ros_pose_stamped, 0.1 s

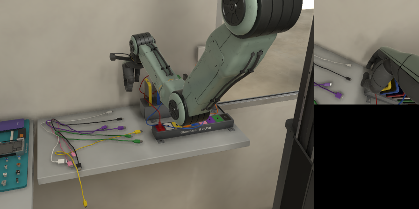R 376 -639 986, 12 2 -99, 15 -99 0, 6, tips 22 38 128, 24 74 131, 8 52 89, -14 49 80. Camera 285 672 1612, -2 -88 -47, -100 2 -1
pose: {position: {x: 0.3760, y: -0.6387, z: 0.9858}, orientation: {x: -0.995, y: -0.074, z: -0.062, w: 0.005}}
gripper: {position: 0.0062}
thumb: {thumb_x: 0.0220, thumb_y: 0.0381, thumb_z: 0.1284}
index: {index_x: 0.0236, index_y: 0.0743, index_z: 0.1309}
middle: {middle_x: 0.0077, middle_y: 0.0524, middle_z: 0.0894}
ring: {ring_x: -0.0136, ring_y: 0.0486, ring_z: 0.0800}

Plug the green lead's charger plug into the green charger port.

pose: {position: {x: 0.3761, y: -0.6388, z: 0.9839}, orientation: {x: -0.995, y: -0.075, z: -0.062, w: 0.005}}
gripper: {position: 0.0064}
thumb: {thumb_x: 0.0222, thumb_y: 0.0376, thumb_z: 0.1290}
index: {index_x: 0.0236, index_y: 0.0745, index_z: 0.1308}
middle: {middle_x: 0.0077, middle_y: 0.0526, middle_z: 0.0898}
ring: {ring_x: -0.0136, ring_y: 0.0486, ring_z: 0.0801}
